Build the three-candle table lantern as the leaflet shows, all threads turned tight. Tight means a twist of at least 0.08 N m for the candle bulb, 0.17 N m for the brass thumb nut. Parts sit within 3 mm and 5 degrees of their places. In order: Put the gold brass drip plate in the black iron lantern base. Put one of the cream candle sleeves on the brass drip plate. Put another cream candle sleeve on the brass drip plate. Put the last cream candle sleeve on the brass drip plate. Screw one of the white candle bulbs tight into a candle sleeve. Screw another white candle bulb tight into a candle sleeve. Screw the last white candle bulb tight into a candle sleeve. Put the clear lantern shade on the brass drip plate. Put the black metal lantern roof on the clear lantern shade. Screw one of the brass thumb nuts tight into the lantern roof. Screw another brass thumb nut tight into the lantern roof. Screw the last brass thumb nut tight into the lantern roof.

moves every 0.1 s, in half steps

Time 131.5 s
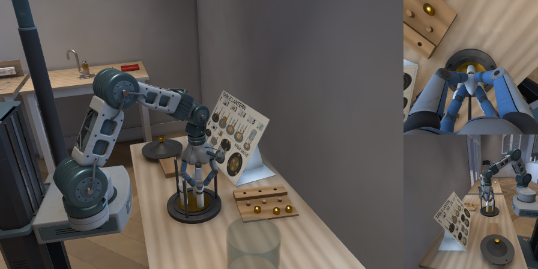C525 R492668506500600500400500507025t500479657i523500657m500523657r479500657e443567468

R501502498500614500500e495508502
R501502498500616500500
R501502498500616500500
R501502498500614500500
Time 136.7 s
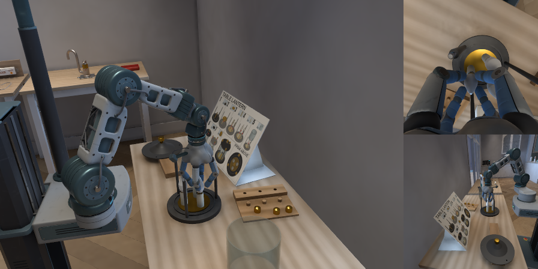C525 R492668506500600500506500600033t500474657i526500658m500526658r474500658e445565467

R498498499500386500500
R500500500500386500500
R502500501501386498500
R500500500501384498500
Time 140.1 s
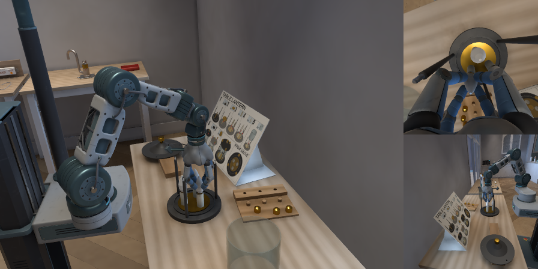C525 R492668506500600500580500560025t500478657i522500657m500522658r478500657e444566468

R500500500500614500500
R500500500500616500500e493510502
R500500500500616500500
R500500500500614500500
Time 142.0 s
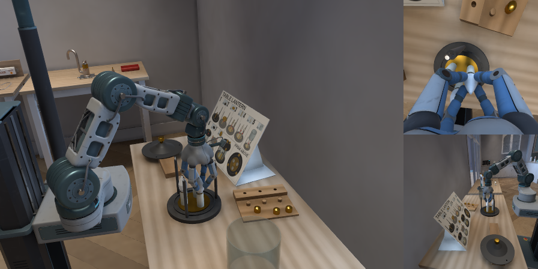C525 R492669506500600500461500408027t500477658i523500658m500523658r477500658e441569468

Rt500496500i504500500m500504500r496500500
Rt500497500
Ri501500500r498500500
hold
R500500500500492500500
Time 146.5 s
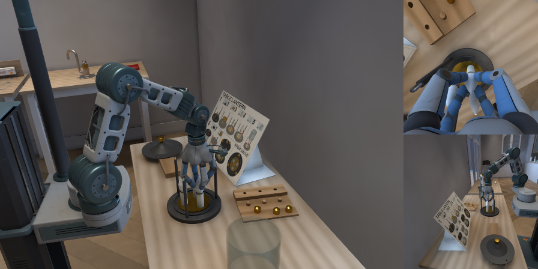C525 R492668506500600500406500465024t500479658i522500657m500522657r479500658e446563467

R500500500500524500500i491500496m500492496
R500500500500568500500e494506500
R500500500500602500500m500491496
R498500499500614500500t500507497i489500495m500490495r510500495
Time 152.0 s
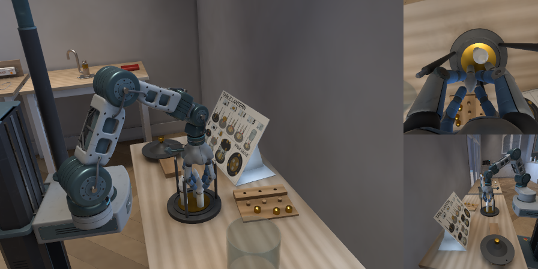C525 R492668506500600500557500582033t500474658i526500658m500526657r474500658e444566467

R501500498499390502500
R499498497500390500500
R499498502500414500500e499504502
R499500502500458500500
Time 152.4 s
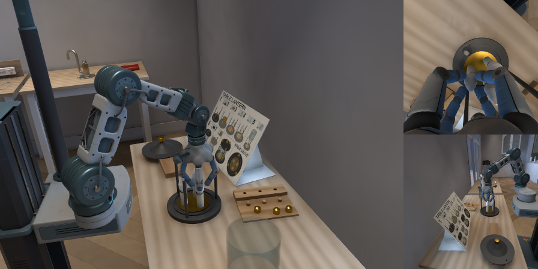C525 R492668506500600500493500600033t500474658i526500658m500526657r474500658e445565467

hold
hold
hold
Rt500506500i495500500m500496501r506500500
hold
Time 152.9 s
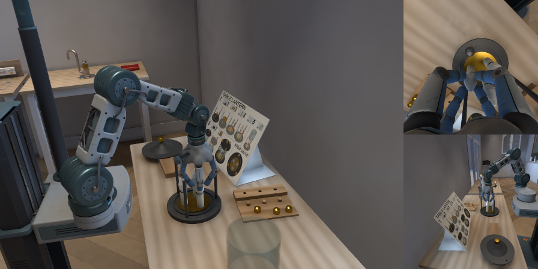C525 R492668506500600500492500600032t500474658i526500658m500525657r474500658e444565467

Rt500506500i495500500m500495500
Rt500501500i494500500m500494500r506500500
R500500500i499500499m500494499r501500499
Rt500506497i493500497m500493497r508500496
Rt500512495i487500493m500487493r514500493
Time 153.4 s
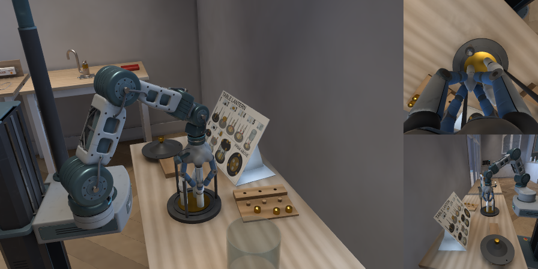C525 R492668506500600500492500600023t500478658i521500658m500521658r479500658e444565467

Rt500515493i481500490m500482490r520500490
R500500500500526500500
R500500500500572500500
R500500500500608500500
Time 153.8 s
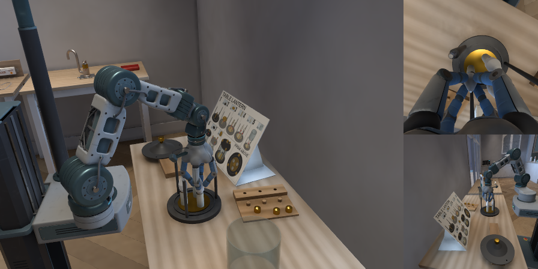C525 R492668506500600500525500597021t500480657i520500657m500520657r480500657e444565467

R500500500500620500500
R500500500500622500500
R500500500500622500500e495510502
R500500500500622500500
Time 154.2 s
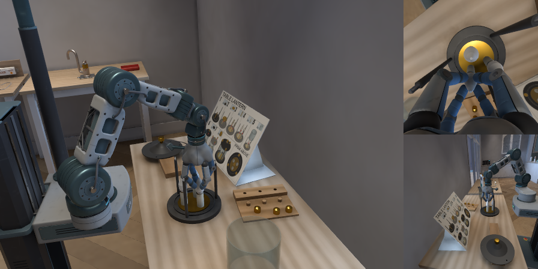C525 R492668506500600500591500541021t500480657i520500657m500520657r480500657e444566467

R500500500500622500500
R500500500500622500500
R500500500500622500500
R500500500500622500500e494508500
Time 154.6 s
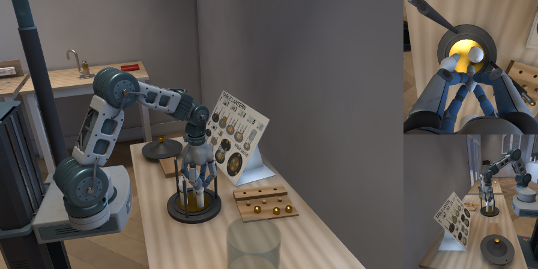C525 R492668506500600499589500455021t500480657i520500657m500520657r480500657e443567468

R500500500502622501500
R500500500501622498500
R500500500500622500500
R500502500500624500500e493508502
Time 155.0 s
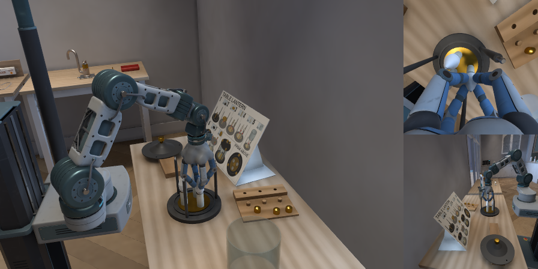C525 R492668506500600500521500402019t500481657i519500656m500520657r481500657e442568468

R500504500500624500500t500511495i484499492m500482490
R500506500500596500500
R501508498500550500500
hold
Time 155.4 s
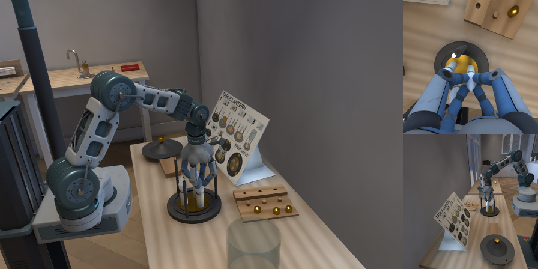C525 R492667506500600500467500406018t500482656i518500656m500519657r481500657e441569468

hold
R500508500
Rt500505498i492500497m500491496r509500496
Rt500499500i501500500m500499500r500500501
Rt500498500i502500500m500502500r498500500
Rt500496500i504500500m500504500r496500500
Rt500494500i506500500m500506500r494500499
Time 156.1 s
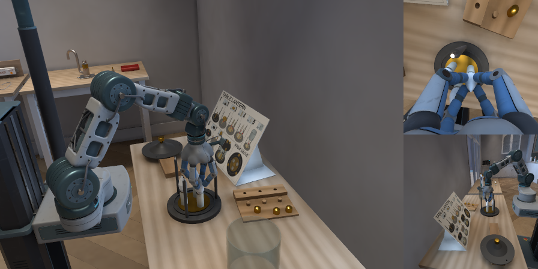C525 R492668506500600500466500406023t500479657i521500656m500522657r479500657e441569468

Rt500493501i507500501m500507500r493500500
Rm500505500
Ri502500501m500502501r498500501
R500494500
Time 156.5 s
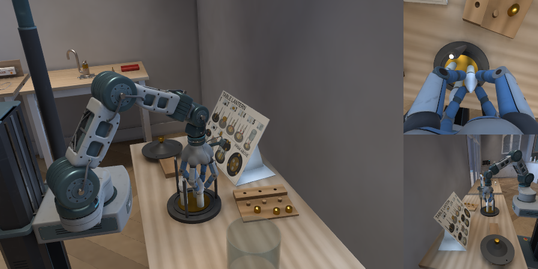C525 R492668506500600500466500406036t500473658i527500657m500528657r473500657e441569468

R500482500m500499500
R500468500
R500454500
R500454500
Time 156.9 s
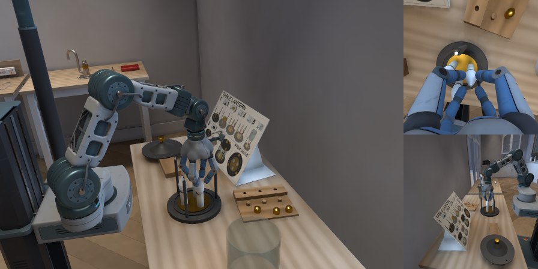C525 R492662506500600500466500406035t500473658i527500658m500527657r473500658e440567466

R501464498
R500480500
R500492500
R500498500
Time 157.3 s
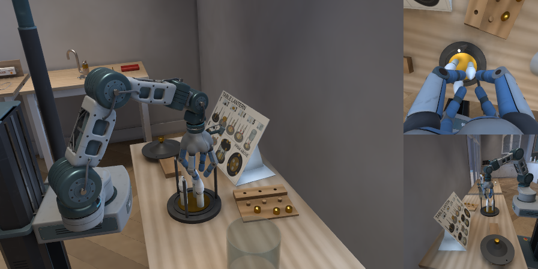C525 R492657506500600500466500406035t500473658i527500658m500527657r473500658e439566465

hold
hold
R500484500t500488500i512500500m500512500r488500500
R501466496t500477500i524500500m500524500r476500500
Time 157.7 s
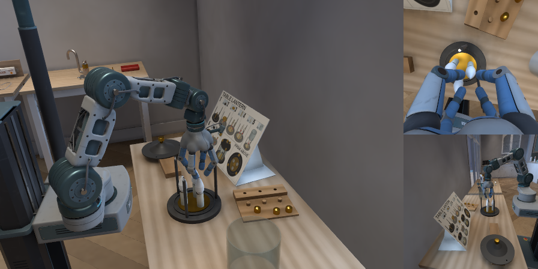C525 R492655506500600500467500406046t500467658i532500658m500531657r468500658e438566465

R509444482500498500500t500468500i534500500m500534500r466500500
R519430462500496500500t500463500i539500500m500539500r462500500
R531442437500492500500t500462499i540500499m500540499r460500499
R542464415499488502500t500472500i533500499m500533500r468500499e500502472
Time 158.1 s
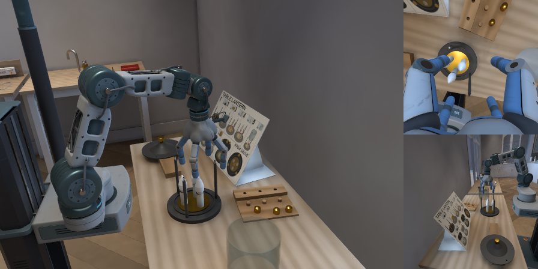C525 R497643496500600500471501404135t500422658i576500658m500576658r424500659e436563460

R549484403499488502500t500483499m500521499r479500499e508508473
R550496399500488500500t500492499e513508473
R550502399498488499500
R548500399498488499500t500498500
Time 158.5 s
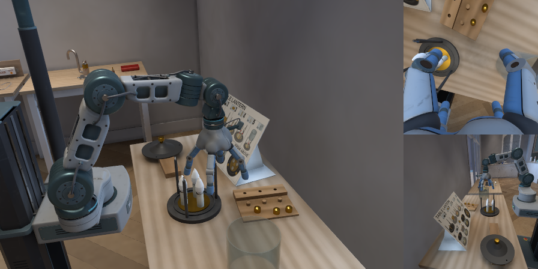C525 R508641475500600500480500402160t500410657i591500657m500590657r409500658e439565454

R547500400498486499500
R550500399498486499500
R549500401500488500500
R549502401500488500500
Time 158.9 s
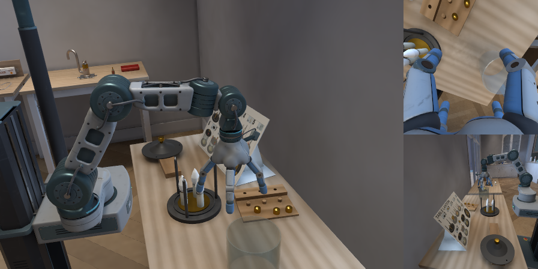C525 R518641453499600501489501401160t500409658i591500657m500590657r409500658e446567448

R550502399499488497500e540528468
R549504403499488497500
R539522416498490499500
R532542435498492499500
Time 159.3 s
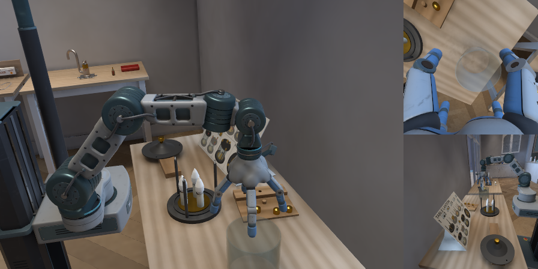C525 R527644434499600500498500400160t500409658i591500657m500590657r409500658e455573441

R520546465
R508536486
R501518498
R499506502
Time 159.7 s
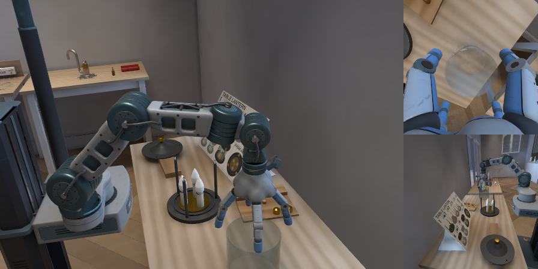C525 R529651431500600500499500400160t500409658i591500657m500590657r409500658e458576439

R499500502500500500500
hold
R500500500
R500504500
R500516500
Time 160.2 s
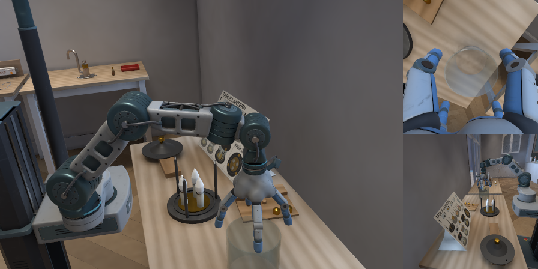C525 R529651431500600500499500400160t500409658i591500657m500590657r409500658e458576439

R502530501
R503538499
R502542501
R500538500
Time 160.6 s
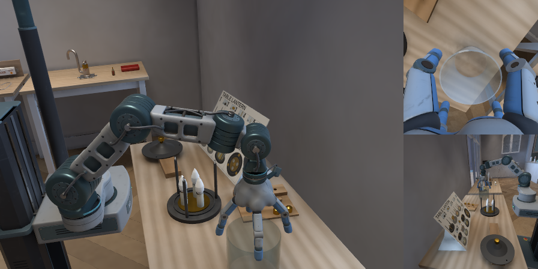C525 R529658431500600500499500400160t500409658i591500657m500590657r409500658e459577439

R500532500
R500518500
hold
hold
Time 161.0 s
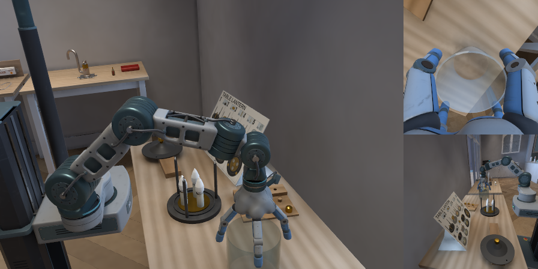C525 R529663431500600500499500400160t500409658i591500657m500590657r409500658e460579439

hold
Rt500505500i495500500m500495500r504500500
hold
Ri495500500m500495500r504500500
Rt500504500i495500500m500495500r504500500
Rt500505500i495500500m500495500r504500500
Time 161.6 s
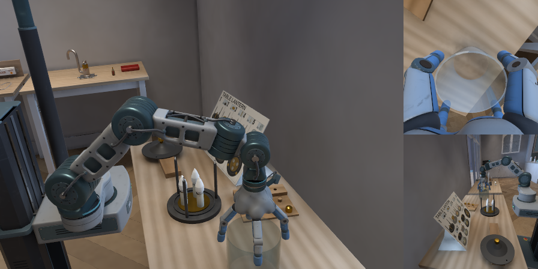C525 R529663431500600500499500400151t500415658i585500658m500584658r414500658e460579439

Ri495500500m500495500r504500500
Rt500504500i495500500m500495500r503500500
Rt500499500i501500500m500501500r503500499
Rt500501500i497500501m500497501r501500500
Rt500506501i490500502m500490502r508500502
Rt500511502i483500503m500482503r514500503
Rt500512502i481500502m500481502r518500503
